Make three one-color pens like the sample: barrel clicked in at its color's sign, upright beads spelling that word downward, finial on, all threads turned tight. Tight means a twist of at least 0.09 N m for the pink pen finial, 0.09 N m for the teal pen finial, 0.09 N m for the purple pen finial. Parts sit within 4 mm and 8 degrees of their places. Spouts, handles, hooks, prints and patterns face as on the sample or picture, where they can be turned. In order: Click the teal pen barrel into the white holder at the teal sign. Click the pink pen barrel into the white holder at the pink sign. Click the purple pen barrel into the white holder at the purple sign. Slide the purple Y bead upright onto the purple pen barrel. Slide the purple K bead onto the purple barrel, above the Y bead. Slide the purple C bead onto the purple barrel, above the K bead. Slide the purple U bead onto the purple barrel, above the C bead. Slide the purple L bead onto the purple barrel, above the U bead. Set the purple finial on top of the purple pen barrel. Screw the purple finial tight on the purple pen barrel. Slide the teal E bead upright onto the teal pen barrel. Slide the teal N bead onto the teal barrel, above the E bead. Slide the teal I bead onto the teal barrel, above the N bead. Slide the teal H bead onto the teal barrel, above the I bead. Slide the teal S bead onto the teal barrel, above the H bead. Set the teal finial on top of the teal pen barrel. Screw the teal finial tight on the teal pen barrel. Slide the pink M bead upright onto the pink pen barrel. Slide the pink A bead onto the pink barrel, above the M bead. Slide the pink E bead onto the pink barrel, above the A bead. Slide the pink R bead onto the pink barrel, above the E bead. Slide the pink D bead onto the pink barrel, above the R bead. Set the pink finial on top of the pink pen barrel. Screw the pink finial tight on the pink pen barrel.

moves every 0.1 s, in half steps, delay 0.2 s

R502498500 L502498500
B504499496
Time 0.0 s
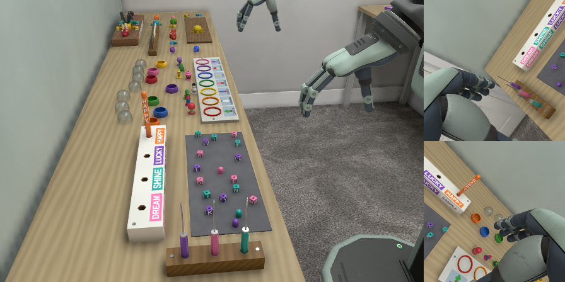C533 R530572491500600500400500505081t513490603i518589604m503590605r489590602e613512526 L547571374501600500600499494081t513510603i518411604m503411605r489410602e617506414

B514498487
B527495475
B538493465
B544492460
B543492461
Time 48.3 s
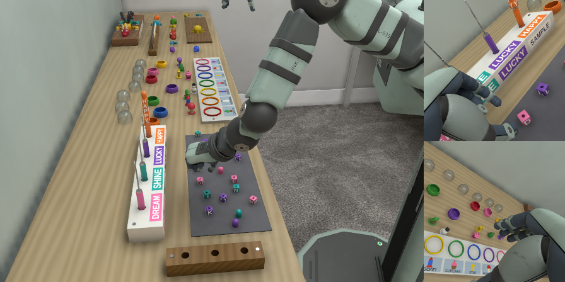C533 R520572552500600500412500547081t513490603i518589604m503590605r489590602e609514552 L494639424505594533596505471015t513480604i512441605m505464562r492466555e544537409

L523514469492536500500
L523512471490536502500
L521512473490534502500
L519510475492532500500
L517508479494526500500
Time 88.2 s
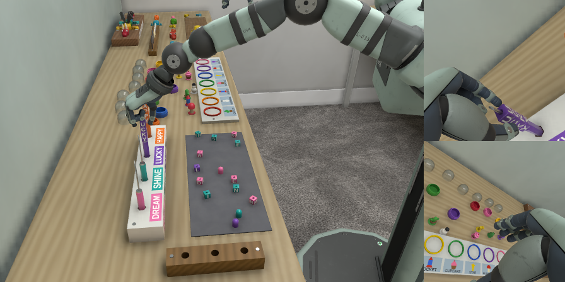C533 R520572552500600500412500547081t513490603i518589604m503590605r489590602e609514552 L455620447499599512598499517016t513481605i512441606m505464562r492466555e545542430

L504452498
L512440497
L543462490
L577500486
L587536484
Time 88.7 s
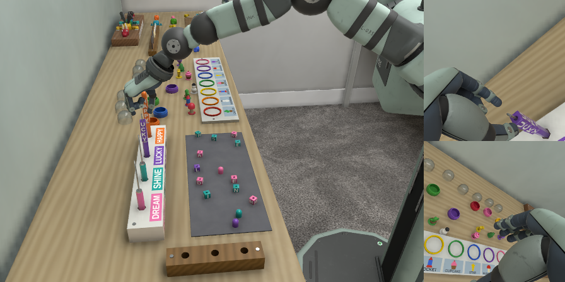C533 R520572552500600500412500547081t513490603i518589604m503590605r489590602e609514552 L456610447499599512598499517016t513481605i512441606m505464562r492466555e547537429

L579558486
L567576487
L559582489e493514514
L555586489e485524515
L553584490502500500500e481530513
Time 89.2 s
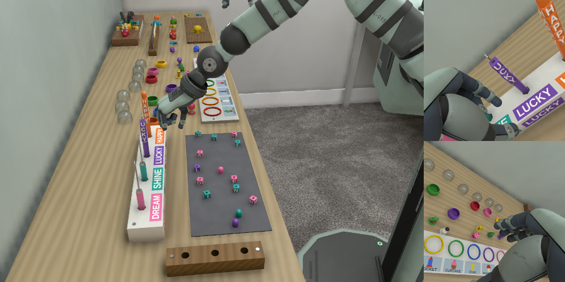C533 R520572552500600500412500547081t513490603i518589604m503590605r489590602e609514552 L476623443499599512598499517016t513481605i512441606m505464562r492466555e554527429

L551578490
L544566492
L530548493
L520530495
L510514496
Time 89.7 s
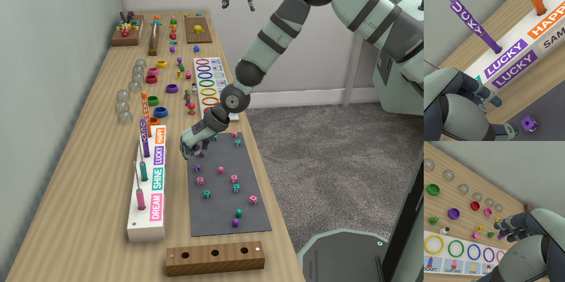C533 R520572552500600500412500547081t513490603i518589604m503590605r489590602e609514552 L488643441499599513598499517016t513481605i512441606m505464562r492466555e550534432

hold
hold
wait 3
L500498500
hold
hold
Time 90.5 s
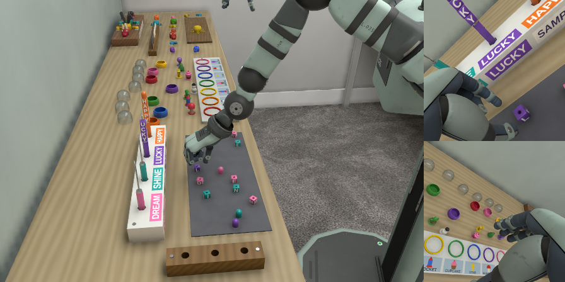C533 R520572552500600500412500547081t513490603i518589604m503590605r489590602e609514552 L490645440499599513598499517016t513481605i512441606m505464562r492466555e549536433

hold
L500506502
L500512504
L498522508
L498530510
L498528508
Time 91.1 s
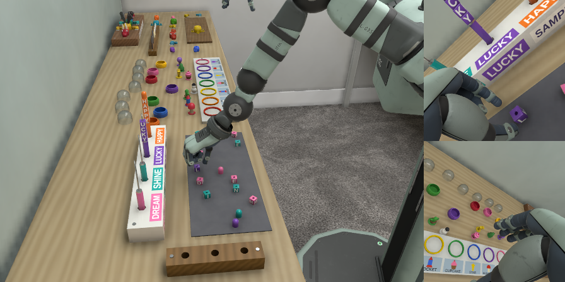C533 R520572552500600500412500547081t513490603i518589604m503590605r489590602e609514552 L489647441499599513598499517016t513481605i512441606m505464562r492466555e549537433

L500518504
L502508500
hold
hold
Lt500497500i500504500
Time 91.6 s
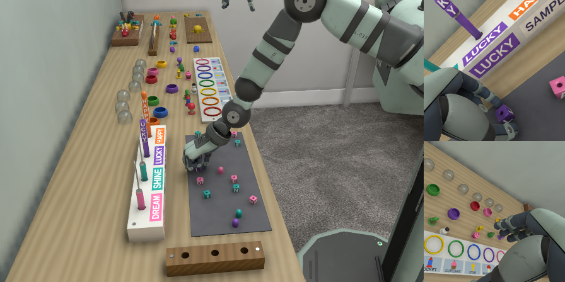C533 R520572552500600500412500547081t513490603i518589604m503590605r489590602e609514552 L489652443499599513598499517016t513481605i512441606m505464562r492466555e547542435

Lt500493500i501507500
Li501507500
Lt500494500i501507500
Lt500494500i501507500
Lt500494500i501507500
Lt500495498i500506498m500500499
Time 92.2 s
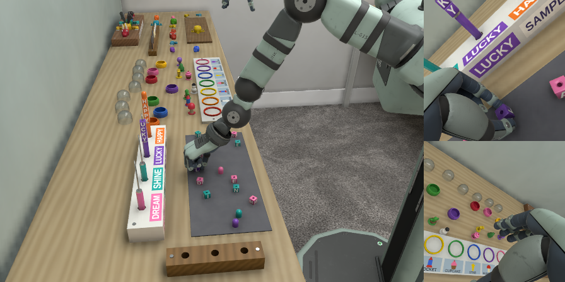C533 R520572552500600500412500547081t513490603i518589604m503590605r489590602e609514552 L489652443499599513598499517006t513474605i513448606m505464563r492466555e546542435

Lt501492497i501509496m500500497r500500498
hold
Li501507497m500500497r500500497
Lm500500497
hold
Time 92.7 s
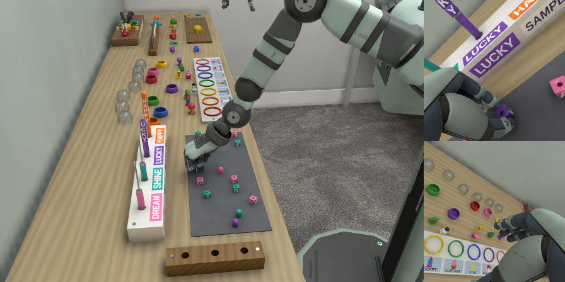C533 R520572552500600500412500547081t513490603i518589604m503590605r489590602e609514552 L489652443499599513598499517004t513474605i513451606m505463560r492466554e547542435

Lm500500497r500500498
hold
L500486500
L500470500m500500498r500500498
L492442500
L480422501
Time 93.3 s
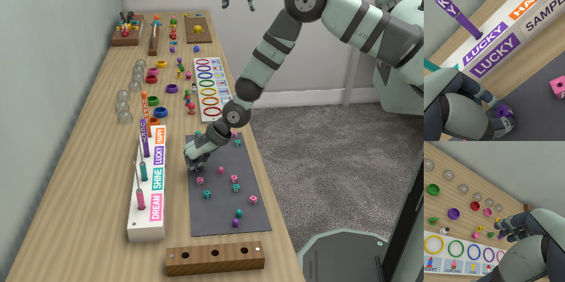C533 R520572552500600500412500547081t513490603i518589604m503590605r489590602e609514552 L489652443499599513598499517004t513473605i513450605m506463556r492466551e547542435

L464406502500498500500
L452402502m500499499r500499499
L448400504
L448402504
L444406505
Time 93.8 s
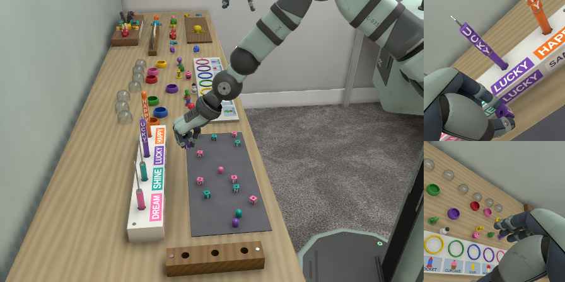C533 R520572552499600500412500547081t513490603i518589604m503590605r489590602e609514552 L481632444499599513598499518004t513473605i513450605m506463554r492466549e552531432

L438414505
L426438507
L422468506
L436490505
L460500502
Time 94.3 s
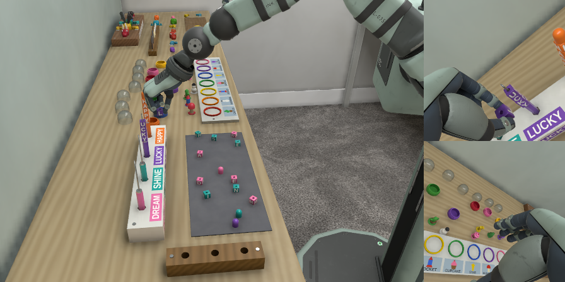C533 R520572552499600500412500547081t513490603i518589604m503590605r489590602e609514552 L465610446499599513598498518004t513473605i513450605m506462554r492465548e553529429

L484500499
hold
hold
hold
hold
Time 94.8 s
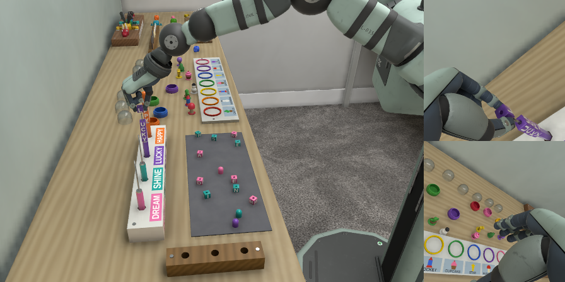C533 R520572552500600500412500547081t513490603i518589604m503590605r489590602e610514552 L455609447499599513598498518004t513473605i513450605m506462554r492465548e547537429

hold
hold
L502500498
hold
hold
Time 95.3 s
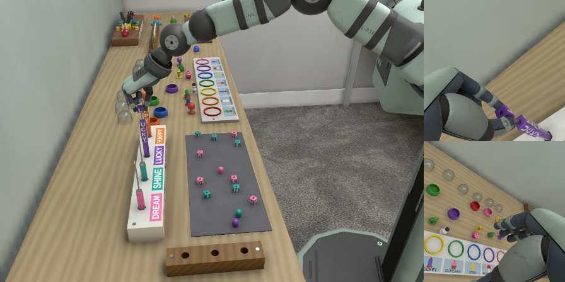C533 R520572552500600500412500547081t513490603i518589604m503590605r489590602e609514552 L454609447499599513598498518004t513473605i513450605m506462554r492465548e547537429

hold
L504502500500498500500
L506506500500496500500
L506512500
L504518500
L502522500
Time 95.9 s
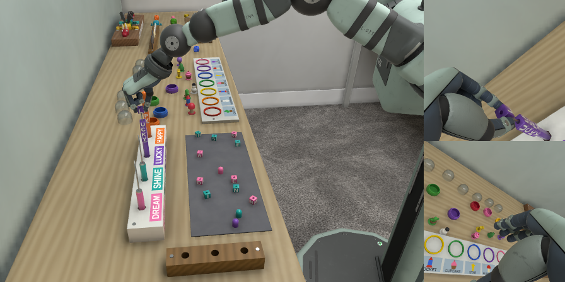C533 R520572552500600500412500547081t513490603i518589604m503590605r489590602e609514552 L455610447499599513598498519004t513473605i513450605m506462554r492465548e547537429

L502522498
L504516498
L504508498t500494498i501506498r500499500
Lt500498500i500502500r500499500
Lt500501500i500499500r500501500
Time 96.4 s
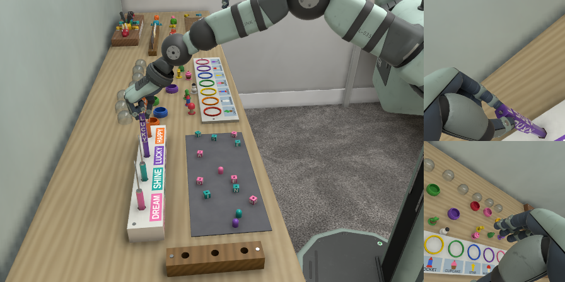C533 R520572552500600500412500547081t513490603i518589604m503590605r489590602e609514552 L455615447499599513598498520004t513473605i513450605m506462554r492465548e546540430

Lr500501500
L502500498t500501500i500499500
Lt500501500i500499500
Lt500503500i499497500
Lt500506500i499493500m500500502r500500502
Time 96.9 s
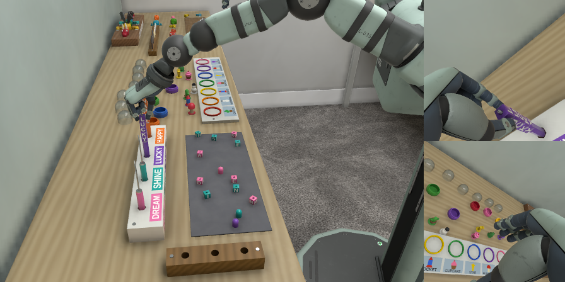C533 R520572552500600500412500547081t513490603i518589604m503590605r489590602e609514552 L455616447499599513598498520007t512475605i513449606m506462554r492465548e546540430

Lr500501504
Lt500503500i500495500m500502504r500501505
Lm500500503r500501505
Lm500500502
Lm500501503r500500502
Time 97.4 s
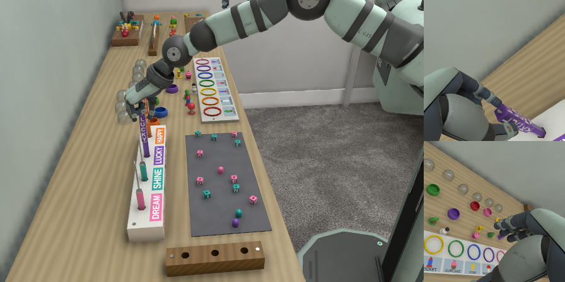C533 R520572552500600500412500547081t513490603i518589604m503590605r489590602e609514552 L455616447499599513598498520015t512480605i512442606m506463556r492466552e546540430

Lm500501503
Lm500501503
hold
Lm500500502
hold
Lm499499501
hold
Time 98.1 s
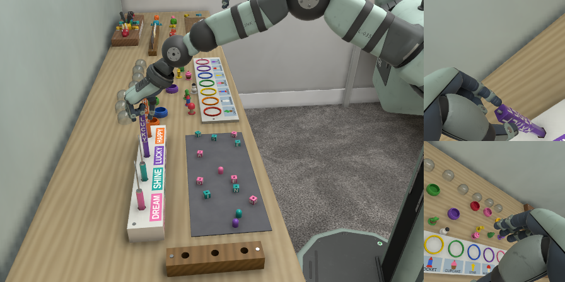C533 R520572552500600500412500547081t513490603i518589604m503590605r489590602e609514552 L455616447499599513598498520015t512480605i513441606m506464562r492467555e546540430

hold
hold
L504496498
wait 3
Lt500501500i500499500
Lt500507501i499492501
Lt500518501i499481501
Lt500526499i500474498
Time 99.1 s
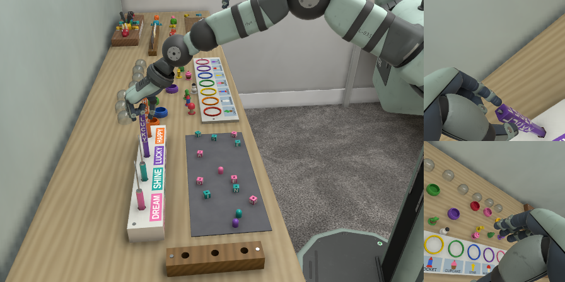C533 R520572552500600500412500547081t513490603i518589604m503590605r489590602e609514552 L455616447499599513598498520016t512481605i513440606m505463562r492467555e546540430

Lt501524498i501478497
hold
Lt500507498
Li500497499
hold
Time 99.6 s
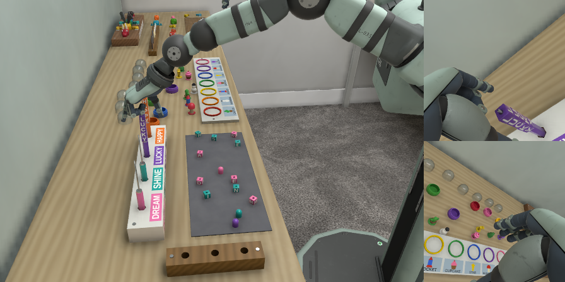C533 R520572552500600500412500547081t513490603i518589604m503590605r489590602e609514552 L455616447499599513598498520058t513509604i513413605m505463562r492467555e546540430

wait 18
L502486498t500493502i500502501
L504472496t501491499i500505501
L521464481498502500500t500488495i499508500
L540470462496506500500t500488489i500510495
L559490441496510500500t500489487i500510490
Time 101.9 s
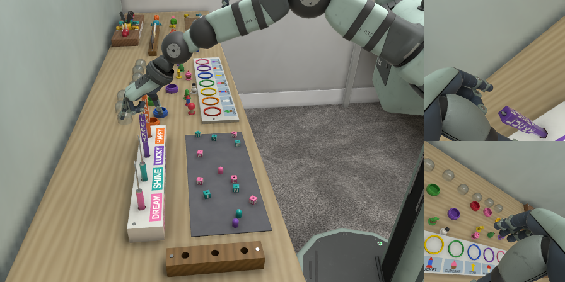C533 R520572552500600500412500547081t513490603i518589604m503590605r489590602e609514552 L455613447499599513598499520054t512506604i513414605m505463562r492467555e547538429

L571516427496512500500t500490491i500510487
L576534423496512500500t501490495i501509491
L576544425494512500500t501490498i501509495e515474473
L571552429494510498500t501494500i501510499e507486476
L569556431496510498500t500497500i500505500
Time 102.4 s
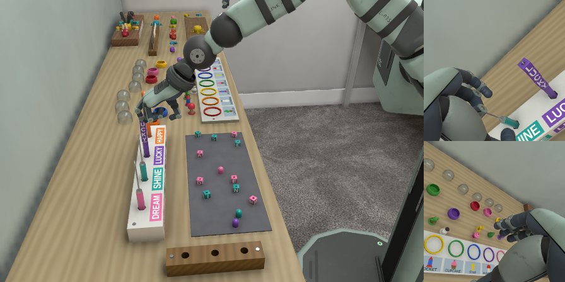C533 R520572552500600500412500547081t513490603i518589604m503590605r489590602e609514552 L470613432500600509599499511028t513488591i513431593m505463562r492467555e554525422

L569558431496510500500i500505500
L569558431496510500500
L569558431494510500500
L569558433494510500500
L569558433496510500500t500499499i500503499m500500499r500500499
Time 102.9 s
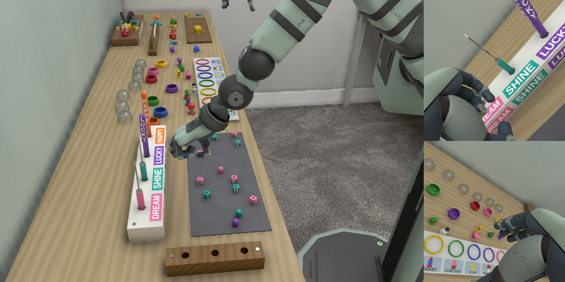C533 R520572552500600500412500547081t513490603i518589604m503590605r489590602e609514552 L488627414501600505600499502017t514482591i514440592m505463562r492467555e555522413

L567560433496508498500t500501500i500501500m501500500r500500501
L563556435496508498500t500501500
L559548443496508500500t501499500i500499500m500500501r500500501
L544534458498506500500i500499500
L529522475498504500500
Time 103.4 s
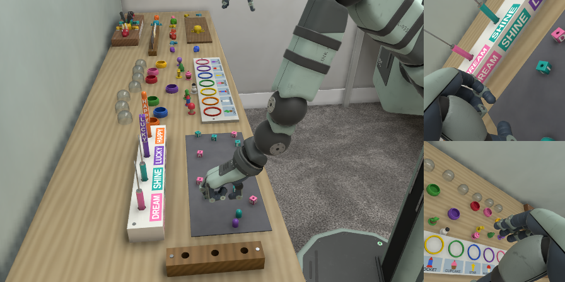C533 R520572552500600500412500547081t513490603i518589604m503590605r489590602e609514552 L506642397502600501600498494017t513482590i514442591m505463562r492467556e551528399

L514510491t500499500
L506502496
hold
hold
hold
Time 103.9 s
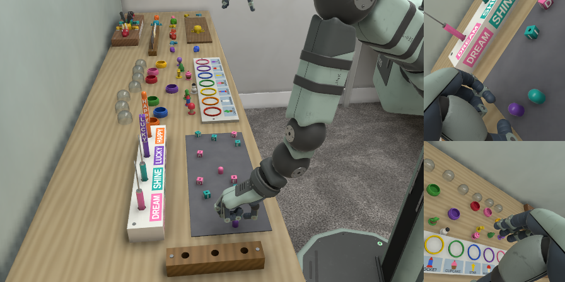C533 R520572552500600500412500547081t513490603i518589604m503590605r489590602e609514552 L512648391502600500600498491015t514480590i514441591m505463563r492467556e549532392

hold
L502498502
L500498504
hold
L502500500
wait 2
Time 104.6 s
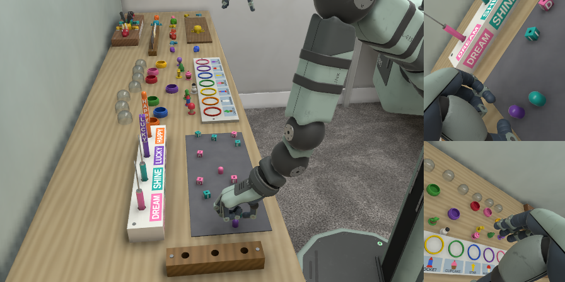C533 R520572552500600500412500547081t513490603i518589604m503590605r489590602e609514552 L512648391502600500600498491015t514480590i514441591m505463563r492467556e549532393

L502504502
L500512504
L500524506
L500530508
L502528506
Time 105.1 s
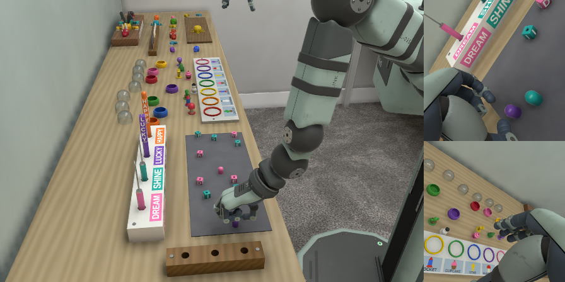C533 R520572552500600500412500547081t513490603i518589604m503590605r489590602e609514552 L512650392502600500600498491015t514480590i514441591m505463563r492467556e548533393

L502518502
L502508500
L502502500
hold
Lt500499500i500502500
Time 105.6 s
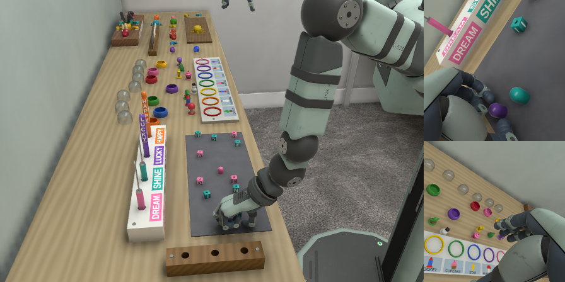C533 R520572552500600500412500547081t513490603i518589604m503590605r489590602e609514552 L511655392502600500600498491015t514480590i514441591m505463563r492467556e545539392

Lt500495500i500505500
hold
Li500505500
Li500505500
Lt500499500i500505500
Lt500498500i501505500
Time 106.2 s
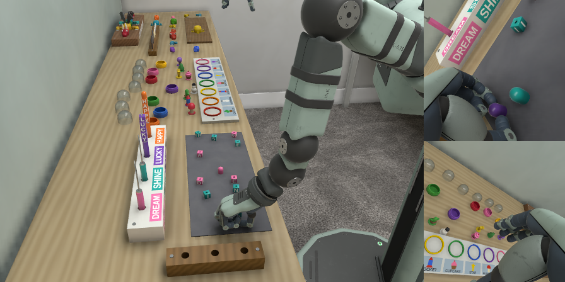C533 R520572552500600500412500547081t513490603i518589604m503590605r489590602e609514552 L511655393502600500600498491008t514475590i515446592m505463563r492467556e545539392

Lt500497500i501505500
Lt500501500i500501500
Lt500499499i500502498m500500499r500500499
Lt500497498i500503497m500500497r500500497
Lt501495498i501504498
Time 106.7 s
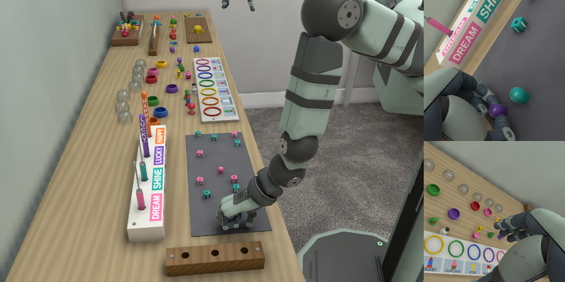C533 R520572552500600500412500547081t513490603i518589604m503590605r489590602e609514552 L511655393502600500600498491005t514475591i515450592m505463563r492467556e545539392

Lm500500497
Lm500500497r500500498
Li500504499r500500498
L502496500m500500497r500500498
L502486500
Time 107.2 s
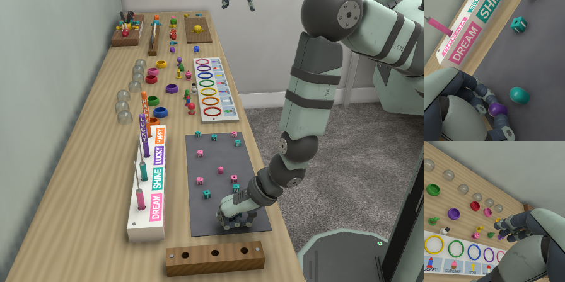C533 R520572552500600500412500547081t513490603i518589604m503590605r489590602e609514552 L511655393502600500600498491004t515474590i516451591m505463558r492466552e545539392

L500472502i501504498m500500497r500500498
L487450513500498502500
L473436529500494502500
L456430548500492500500
L443436561500488498500m500499500r500499499
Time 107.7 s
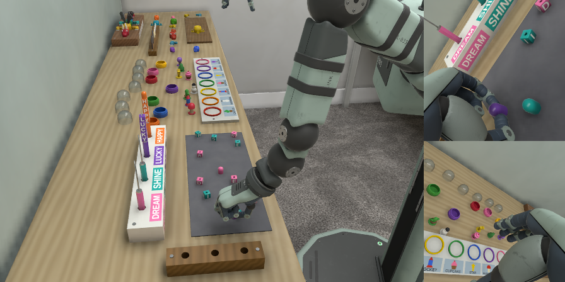C533 R520572552500600500412500547081t513490603i518589604m503590605r489590602e609514552 L509648394501600500600499492004t515474590i515451592m505463555r492466550e548534394

L435438565500486500500
L435438565500486500500
L435438565500488500500
L435438565500488502500r499499499
L437438565500486502500
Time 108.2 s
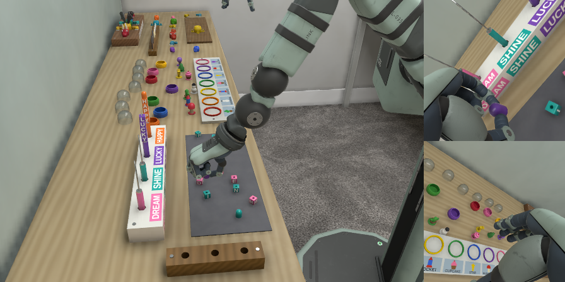C533 R520572552500600500412500547081t513490603i518589604m503590605r489590602e609514552 L494632410502600500600498503004t515474590i516451592m505462554r492466549e553524412

L437438565500486500500
L435440565500488500500
L433444565500488500500
L431454567500486500500
L429468571500486502500
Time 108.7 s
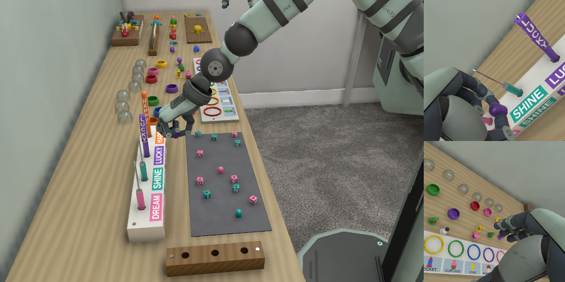C533 R520572552500600500412500547081t513490603i518589604m503590605r489590602e609514552 L476617427502600499599498514004t515474590i516451592m505462554r491465548e556523424

L431486569500486502500
L435498563500488502500
L454504546500490500500
L473502529
L490498510500498502500
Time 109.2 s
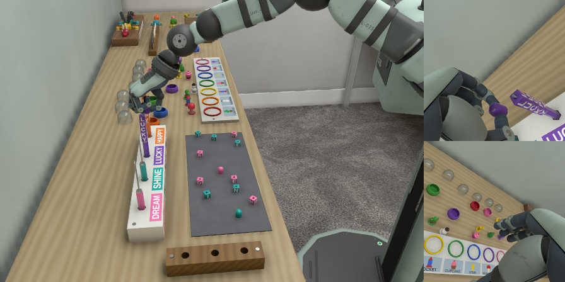C533 R520572552500600500412500547081t513490603i518589604m503590605r489590602e609514552 L458612445502600499597499526004t515474590i516451592m505462554r491465548e549537434

L500498500
L502498498
hold
hold
hold
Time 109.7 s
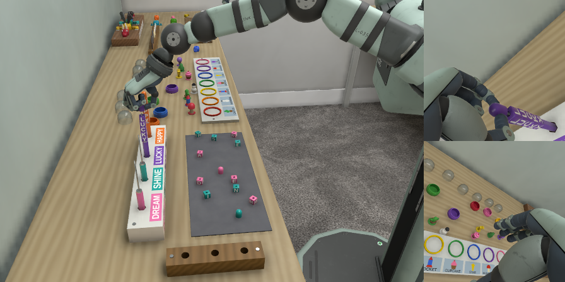C533 R520572552499600500412499547081t513490603i518589604m503590605r489590602e610514552 L455612447501600499596499528004t515474590i516451592m505462554r491465548e547543436

hold
L504498496
L504498494
hold
hold
hold
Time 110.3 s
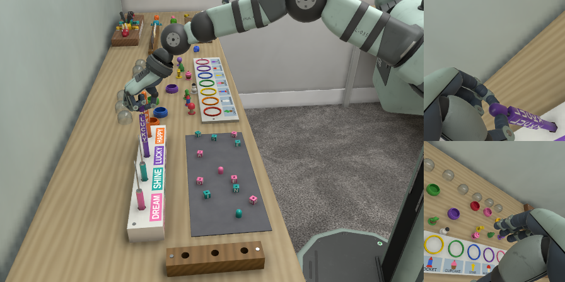C533 R520572552500600500412500547081t513490603i518589604m503590605r489590602e609514552 L455612447501600499596499528004t515474590i516451592m505462554r491465548e547543436

L500504498
L500510498
L500512496
L502510496
hold
hold
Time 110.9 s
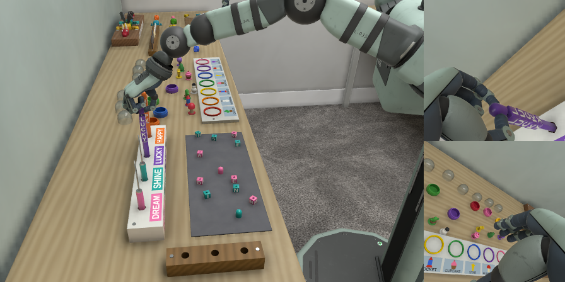C533 R520572552500600500412500547081t513490603i518589604m503590605r489590602e609514552 L455614447501600499596499528004t515474590i516451592m505462554r491465548e547544436

hold
Lt500497499i500503498
Lt500499500i500501500
Lt500501500i500499500
hold
Lt500501500i500499500
L502500498t500502500i500499500
Lt500504500i500497500
Lt500504500i500497500
Lt500502500i500495500m500501502r500501502
Lt500499500i499497500m500501504r500501504
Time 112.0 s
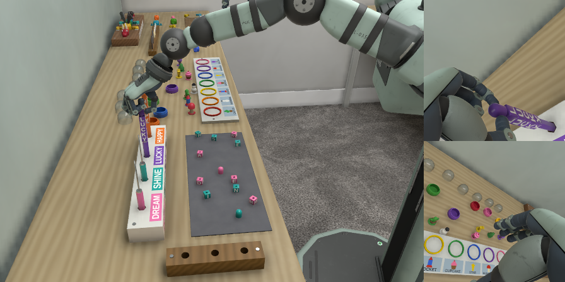C533 R520572552500600500412500547081t513490603i518589604m503590605r489590602e609514552 L455615447501600499596499528008t514477590i515449592m505462554r491465548e546544436

Lm500501506r501502505
L504496500m500500505r501501505
L504494500m500500504r500500504
hold
hold
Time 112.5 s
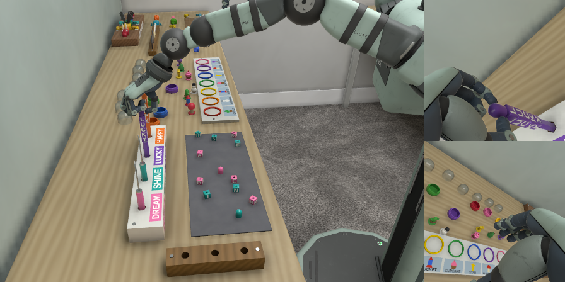C533 R520572552500600500412500547081t513490603i518589604m503590605r489590602e609514552 L455615447501600499596499528011t514477590i514445592m505464560r492467553e546544436

Lr500500501
hold
Lt500499501i500502500
Lt500495501i501505500
Lt500495500i501505500
Li501505500
Lt500502500i500505500
Lt500501499i500502499
